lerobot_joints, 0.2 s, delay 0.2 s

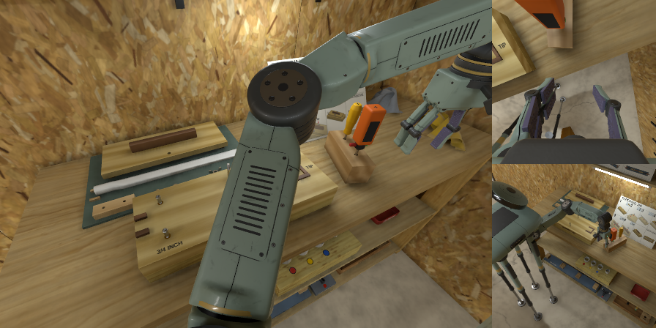R joints 34 119 84 66 68 106 97, 419 -545 207, 4 -2 -100, -36 -93 0, 66. Torso joints 618. Base. Camera 232 -36 476, 68 -32 -66, -42 -91 0
{"j1.pos": 33.8, "j2.pos": 119.3, "j3.pos": 83.9, "j4.pos": 65.9, "j5.pos": 67.5, "j6.pos": 106.2, "j7.pos": 96.7, "grip.pos": 55, "t1.pos": 618.2, "forward.pos": 0.0, "left.pos": 0.0, "turn_left.pos": 0.0}

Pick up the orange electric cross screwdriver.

{"j1.pos": 26.9, "j2.pos": 119.5, "j3.pos": 81.6, "j4.pos": 72.5, "j5.pos": 77.4, "j6.pos": 103.6, "j7.pos": 99.7, "grip.pos": 55, "t1.pos": 617.6, "forward.pos": 0.2, "left.pos": -0.3, "turn_left.pos": 0.0}
